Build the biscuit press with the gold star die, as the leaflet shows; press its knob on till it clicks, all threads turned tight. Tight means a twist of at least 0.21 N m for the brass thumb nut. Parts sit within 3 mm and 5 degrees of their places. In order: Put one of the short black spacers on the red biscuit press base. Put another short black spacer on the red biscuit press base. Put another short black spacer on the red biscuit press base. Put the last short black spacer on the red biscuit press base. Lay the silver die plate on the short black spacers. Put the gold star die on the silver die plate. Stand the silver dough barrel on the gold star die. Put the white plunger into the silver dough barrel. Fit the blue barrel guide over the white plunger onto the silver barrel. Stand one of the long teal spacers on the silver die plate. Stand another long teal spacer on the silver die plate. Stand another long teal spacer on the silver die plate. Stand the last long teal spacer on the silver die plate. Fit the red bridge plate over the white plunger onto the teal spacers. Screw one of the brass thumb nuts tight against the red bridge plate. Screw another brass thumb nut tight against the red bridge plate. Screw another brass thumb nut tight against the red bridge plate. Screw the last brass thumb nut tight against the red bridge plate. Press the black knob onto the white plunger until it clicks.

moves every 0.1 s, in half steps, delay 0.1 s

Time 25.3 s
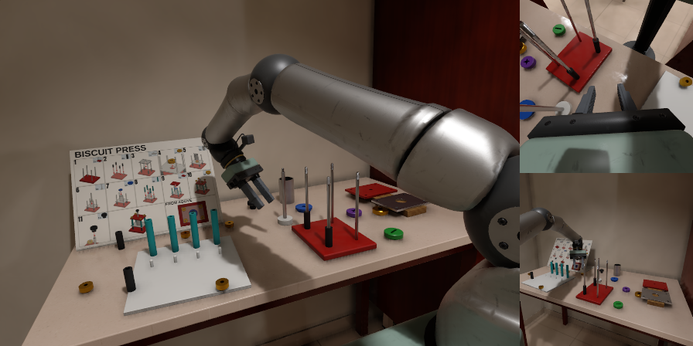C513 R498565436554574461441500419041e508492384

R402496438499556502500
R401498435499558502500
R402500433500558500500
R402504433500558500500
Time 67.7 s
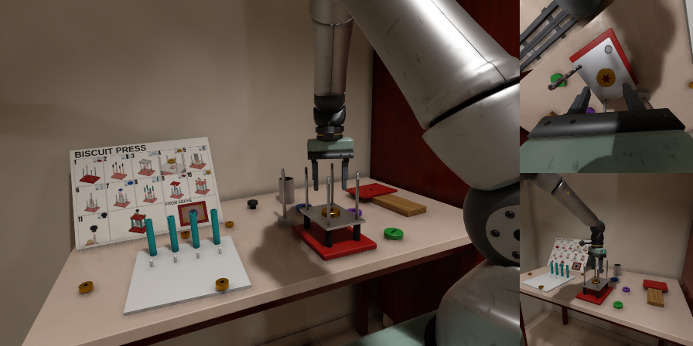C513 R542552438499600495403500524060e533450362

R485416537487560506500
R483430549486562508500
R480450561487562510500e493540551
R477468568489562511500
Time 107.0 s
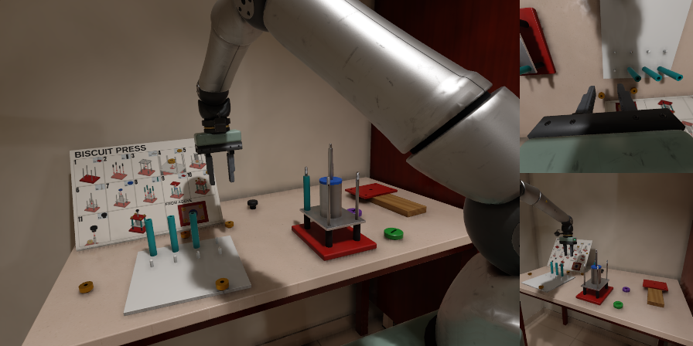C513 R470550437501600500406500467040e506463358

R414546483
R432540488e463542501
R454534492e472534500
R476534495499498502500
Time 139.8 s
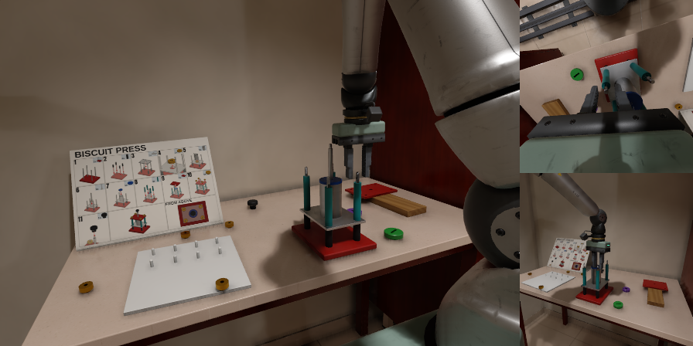C513 R556544426500600500401500485030e539441349

R500452500
R500464500
R500480500
hold
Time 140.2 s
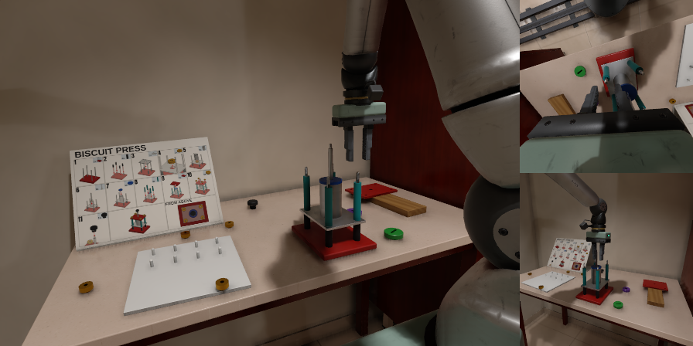C513 R556536427500600500401500485030e541439346

R500500500
hold
B500499500
B500490500
B500476500
B500463500
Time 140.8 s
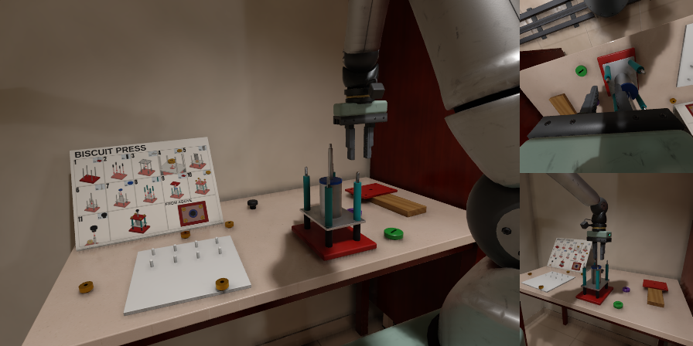C513 R559536427501600500401501485030e543439346

B500460500
B500469500
B500485500
hold
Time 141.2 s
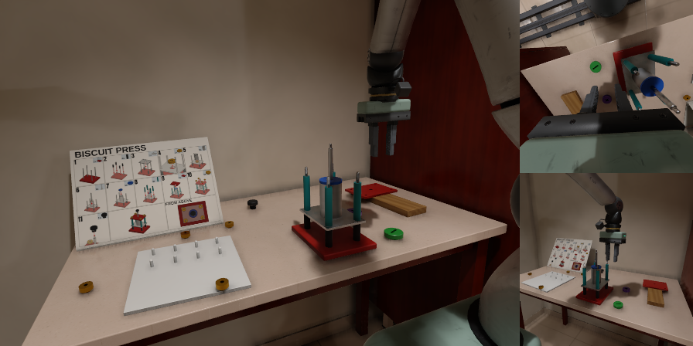C513 R574536433500600500401500485030e557439352

hold
hold
hold
hold
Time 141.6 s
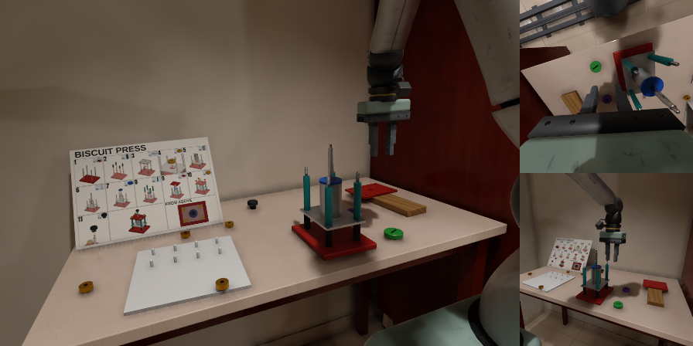C513 R573536432500600500401500485030e558439352

R502500512502500501540
R505502526504498501540
R510512551506498500540
R514524574511496500530
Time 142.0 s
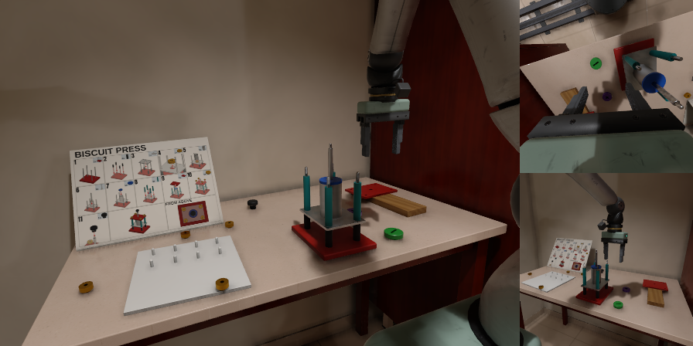C513 R574536436500600502401500484070e558440354

R515532592514494501500
R518534597520494504500
R517536599522494504500
R517538599524494505500
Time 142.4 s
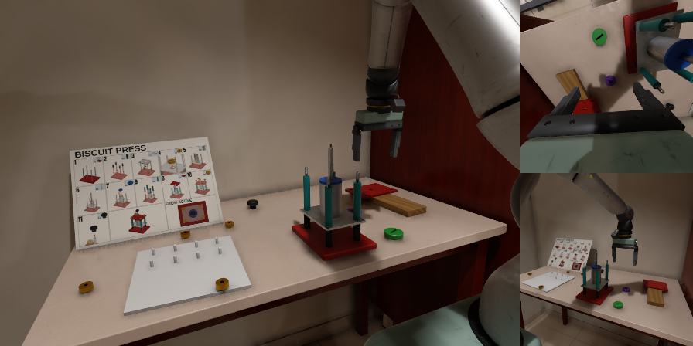C513 R577544456498599513402500481100e556447367

R516538601526492506500
R516536601526492506500e522542558
R516536601528492507500e527544556
R516538601528492507500
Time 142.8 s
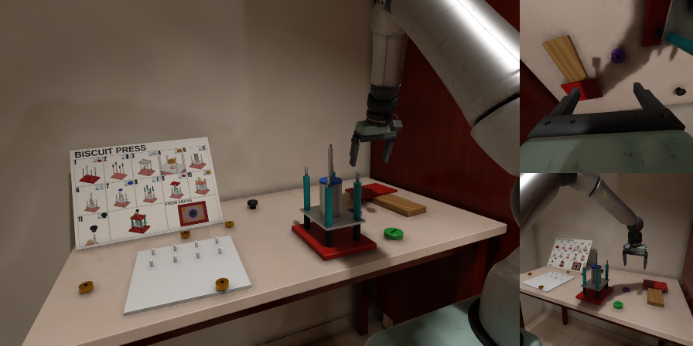C513 R581552478492595530403500475100e560456381

R517538599528492507500
R515538598527492508500
R515536598527492508500
R515536598525492508500
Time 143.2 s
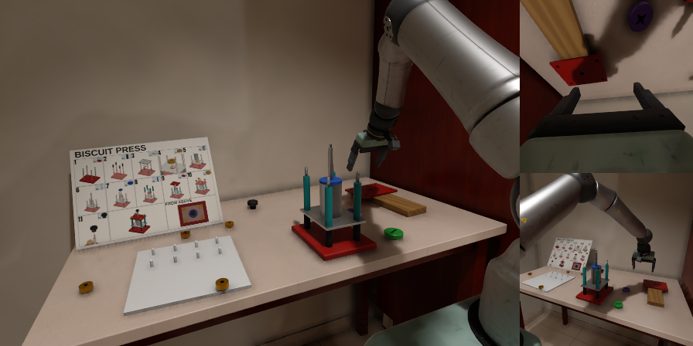C513 R584561500485587547405500469100e569467393

R515538598525492508500
R516538596523494507500
R517538595519494507500
R514538591517494507500
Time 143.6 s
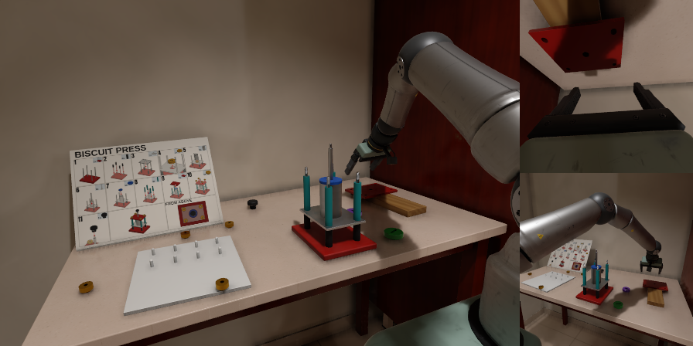C513 R588569521478577560407501464100e581484404

R512534573513496505500
R508528550509498504500
R503528525
R501530509
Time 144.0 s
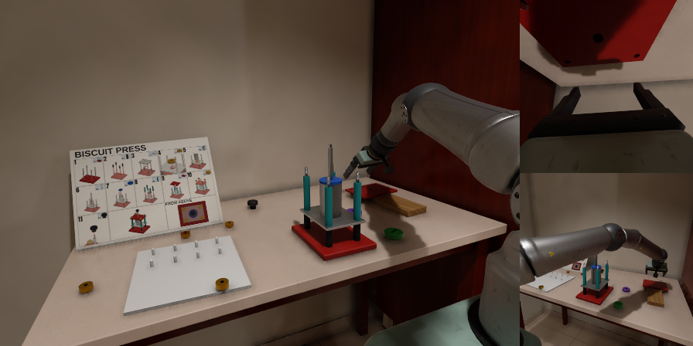C513 R590576535473572564408500462100e588507412

R499518502
R500508500502500501500
hold
hold
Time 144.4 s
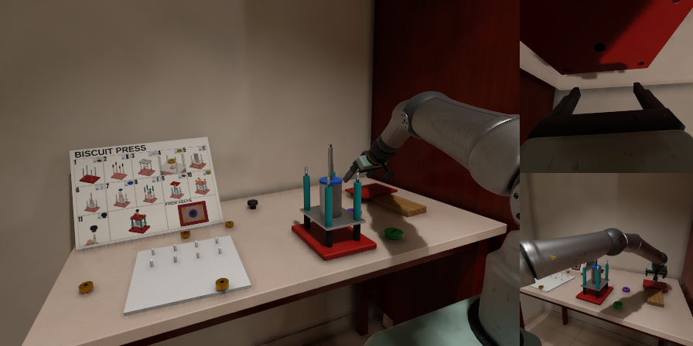C513 R590580535473571565408500462100e589512412

hold
R500518500
R503534499
R503536497
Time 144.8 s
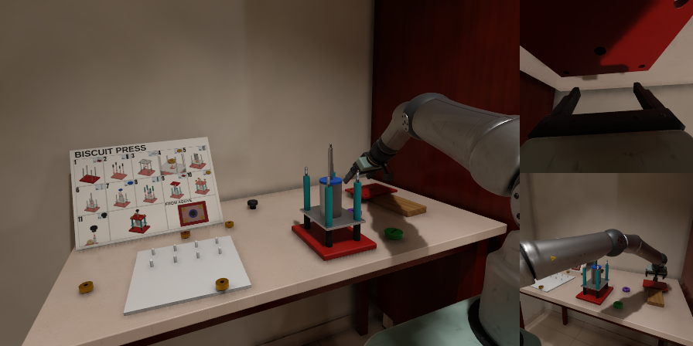C513 R590584535473571565408500462100e589514413

R504526491
R508514480e500472494
R516502465e504446491
R522500450e517432483
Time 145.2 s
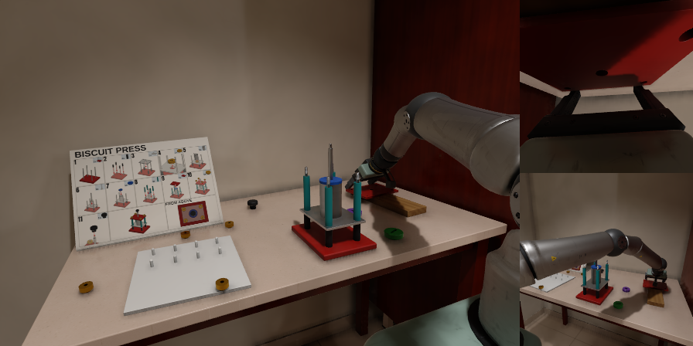C513 R591587532473571565408500462100e590512412

R525502441
R524502439
R524504439498500499500
R523504440
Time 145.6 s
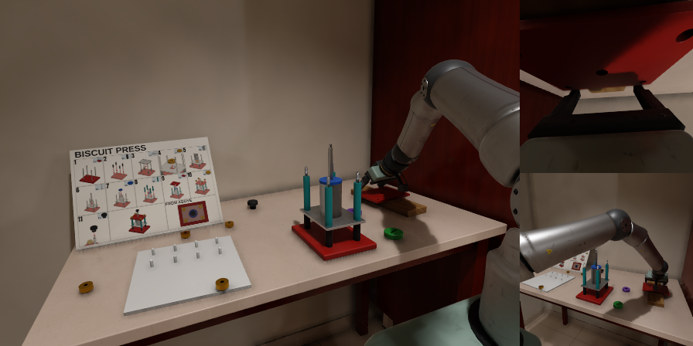C513 R597586520473570566408501462100e596497408

R524502439
R524502439
R526504439
R525504441
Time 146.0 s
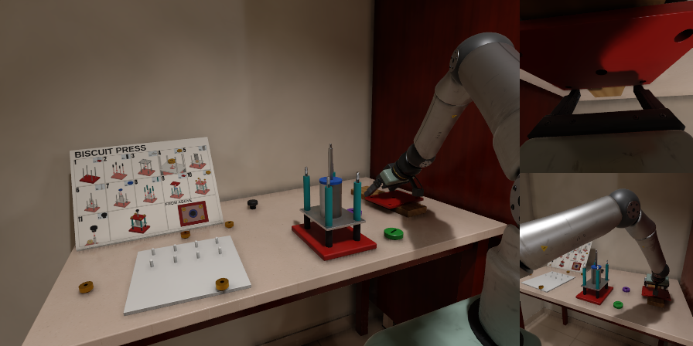C513 R602586506474570566408501462100e606487401

R523504440e536472469
R523504447e530476473
R517504457e528482477
R511504477
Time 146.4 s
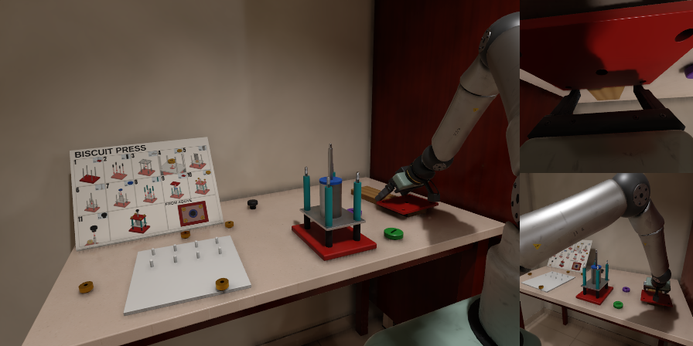C513 R607586493474571566407501462100e616479393

R506504491
hold
hold
R500496506
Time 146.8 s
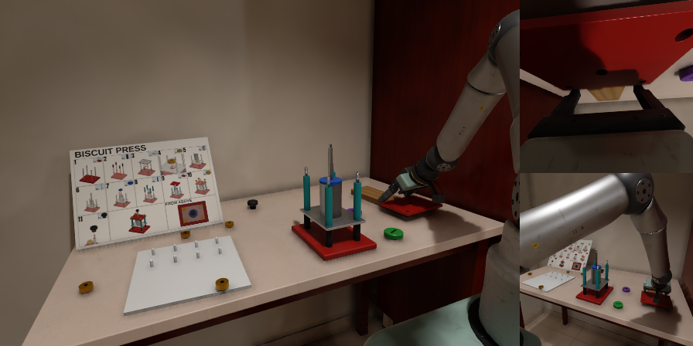C513 R607586492473571566408501462100e617479392

R497490512
R496488509
hold
hold
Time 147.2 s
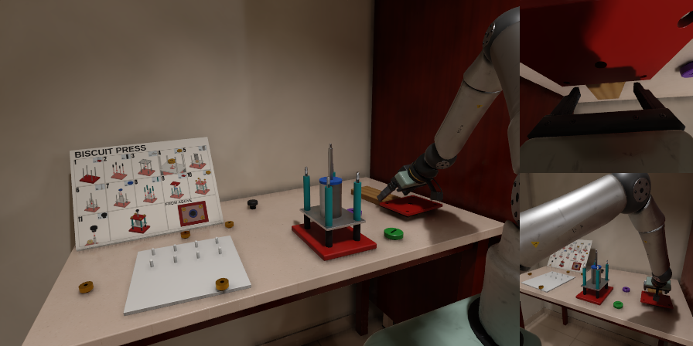C513 R607585493473571565408500462100e615478393

hold
R501478498494504504461
R502458494488508508500
R503450488482510512500
R506458479478512517500
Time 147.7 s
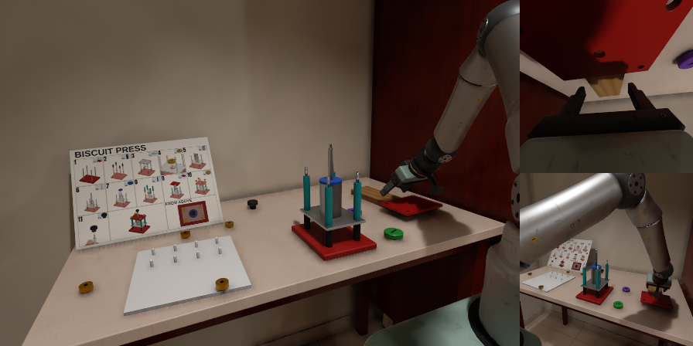C513 R607580493473573563407496465064e610474392

R508466473477516521500
R510474469478518524500
R510478469482518525500
R510480469483518528500
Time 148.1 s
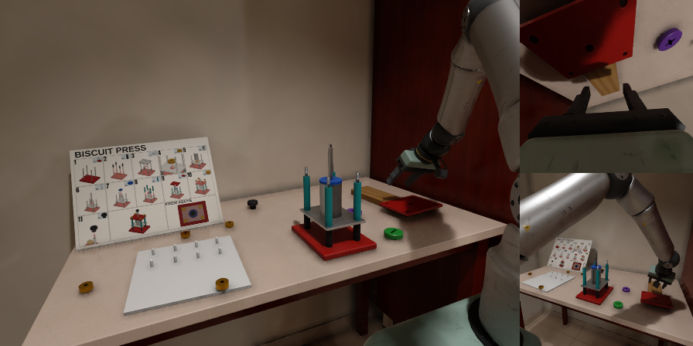C513 R609572487467578553406474480061e603468390

R510484469484518530500
R510488469486520531500
R511490468488522532500
R510490469491522533500
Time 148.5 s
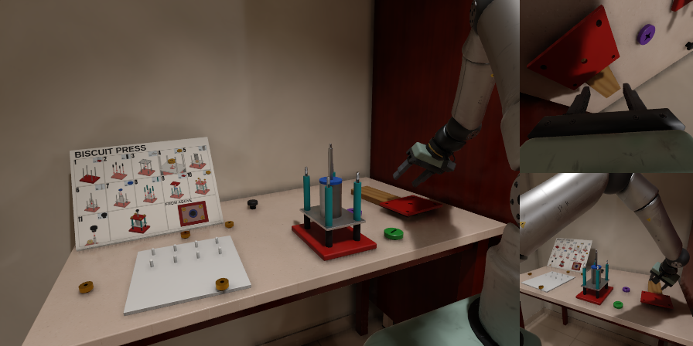C513 R611568480459576550411455496061e605466388

R510494469494524536500
R512496470496526537500
R512498470500528539500
R512500470504528538500
